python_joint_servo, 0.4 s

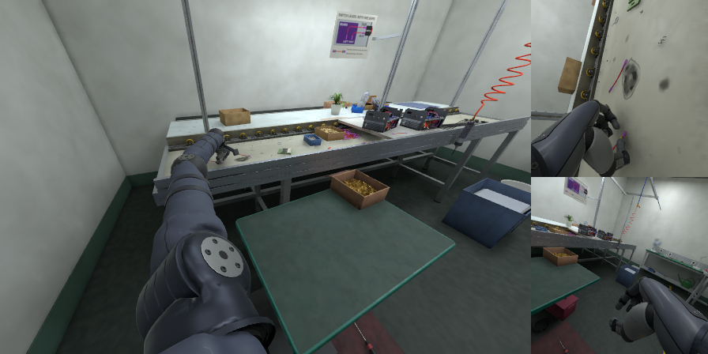R joints 65 67 -50 132 65 -56 56, 490 -150 130, 22 43 -87, 91 23 34, 7, tips 15 31 124, 15 62 125, 6 44 74, -10 40 66, -21 39 59. L joints 47 88 -47 29 78 -46 -22, 266 956 7, -29 33 -90, -74 -67 0, 8, tips 17 -30 107, 18 -64 108, 7 -44 75, -10 -40 66, -22 -39 60. Torso joints 428. Base. Head 63 31. Camera 91 81 437, 39 76 -52, 89 -45 0
right.servo_j([1.140, 1.169, -0.865, 2.306, 1.127, -0.977, 0.984])
right.gripper.move(0.007)
right.move_thumb(0.015, 0.031, 0.124)
right.move_index(0.015, 0.062, 0.125)
right.move_middle(0.006, 0.044, 0.074)
right.move_ring(-0.010, 0.040, 0.066)
right.move_little(-0.021, 0.039, 0.059)
left.servo_j([0.812, 1.539, -0.818, 0.501, 1.361, -0.798, -0.380])
left.gripper.move(0.008)
left.move_thumb(0.017, -0.030, 0.107)
left.move_index(0.018, -0.064, 0.108)
left.move_middle(0.007, -0.044, 0.075)
left.move_ring(-0.010, -0.040, 0.066)
left.move_little(-0.022, -0.039, 0.060)
torso.move(0.428)
base.move(0.000, 0.000, 0.000)
head.move(1.100, 0.549)

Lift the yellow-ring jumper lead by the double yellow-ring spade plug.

right.servo_j([1.141, 1.167, -0.866, 2.306, 1.126, -0.979, 0.985])
right.move_index(0.015, 0.063, 0.125)
right.move_ring(-0.010, 0.040, 0.065)
left.servo_j([0.808, 1.517, -0.818, 0.469, 1.368, -0.782, -0.405])
left.gripper.move(0.009)
left.move_thumb(0.017, -0.030, 0.106)
left.move_index(0.018, -0.064, 0.107)
left.move_middle(0.006, -0.044, 0.074)
left.move_little(-0.021, -0.039, 0.060)
head.move(1.098, 0.549)
